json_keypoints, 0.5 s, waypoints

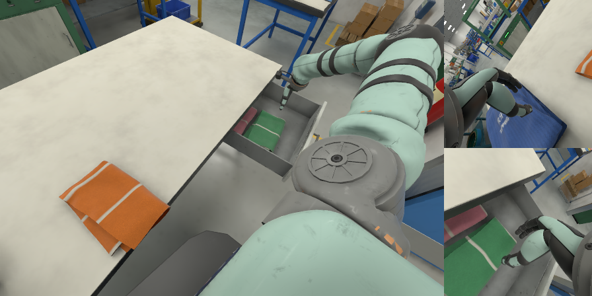R 355 -688 791, -13 29 -95, 38 -87 -32, 53, tips 13 7 105, 18 72 105, 3 72 105. L 431 238 1003, 0 0 -100, -100 0 0, 40, tips 13 -13 104, 18 -65 105, 3 -66 105. Base. Head -43 49. Camera 141 -55 1306, 34 -45 -83, -67 -73 12
{"right": {"points": [369.9, -723.0, 904.7, 341.0, -655.8, 802.7, 368.5, -719.4, 779.3], "thumb": [12.8, 6.6, 104.9], "index": [17.7, 72.2, 105.4], "middle": [3.2, 72.4, 105.2]}, "left": {"points": [430.7, 238.4, 1122.6, 400.6, 238.3, 1002.7, 460.5, 238.2, 1002.6], "thumb": [12.7, -12.9, 104.3], "index": [17.5, -65.2, 105.0], "middle": [3.4, -65.7, 105.1]}, "base": [0.0, 0.0, 0.000], "head": [-0.751, 0.851]}

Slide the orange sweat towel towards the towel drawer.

{"right": {"points": [379.4, -569.0, 1003.3, 327.4, -510.8, 904.8, 374.0, -561.6, 878.0], "thumb": [13.0, 6.2, 105.0], "index": [17.6, 72.3, 105.4], "middle": [3.2, 72.5, 105.2]}, "left": {"points": [430.7, 238.8, 1122.5, 400.5, 238.5, 1002.6, 460.5, 238.4, 1002.5], "thumb": [13.1, -12.5, 104.7], "index": [17.8, -66.1, 105.6], "middle": [3.5, -66.0, 104.8]}, "head": [-0.749, 0.851]}
